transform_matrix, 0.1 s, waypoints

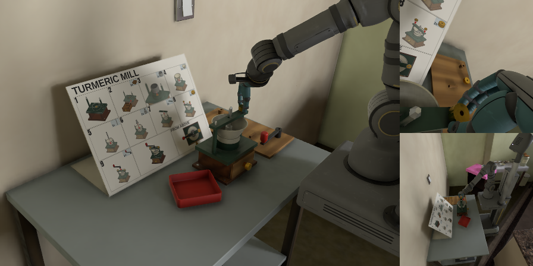R 428 82 177, 0 1 -100, 73 -69 0, 21, tips 13 23 104, 18 56 105, 4 57 105. Base. Camera -87 907 640, 55 -67 -50, -76 -65 5
matrix: 0.687 0.726 0.001 0.428 0.726 -0.687 0.005 0.082 0.004 -0.003 -1.000 0.177; gripper: 0.021; thumb: 0.013 0.023 0.104; index: 0.018 0.056 0.105; middle: 0.004 0.057 0.105
base: 0.000 0.000 0.000

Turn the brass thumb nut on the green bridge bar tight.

matrix: 0.909 0.416 0.002 0.428 0.416 -0.909 0.006 0.082 0.004 -0.005 -1.000 0.177; gripper: 0.002; thumb: 0.017 0.054 0.089; index: 0.017 0.036 0.097; middle: 0.004 0.048 0.101
base: 0.000 -0.001 0.000
